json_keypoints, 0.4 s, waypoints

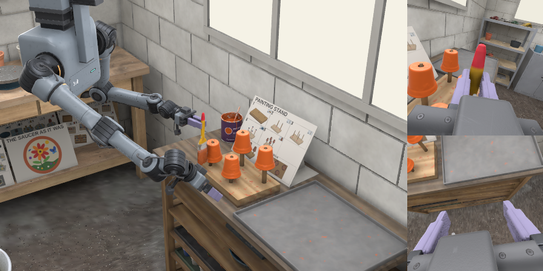R 734 -298 1177, 38 52 -76, 80 -59 0, 94. L 504 237 1131, 94 -35 -3, -35 -94 1, 20. Base. Camera 1303 -1848 2300, -31 82 -48, 94 35 -1
{"right": {"points": [688.0, -359.7, 1268.2, 688.4, -263.6, 1176.5, 780.0, -331.4, 1176.7]}, "left": {"points": [391.3, 279.0, 1134.6, 496.6, 218.2, 1131.1, 510.6, 255.8, 1130.5]}, "base": [0.0, 0.0, 0.000]}

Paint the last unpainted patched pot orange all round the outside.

{"right": {"points": [687.9, -359.1, 1269.2, 689.1, -263.1, 1177.4, 779.9, -332.1, 1177.2]}, "left": {"points": [393.9, 287.6, 1191.8, 503.3, 237.5, 1187.8, 510.1, 256.4, 1187.7]}, "base": [0.1, -0.2, 0.000]}
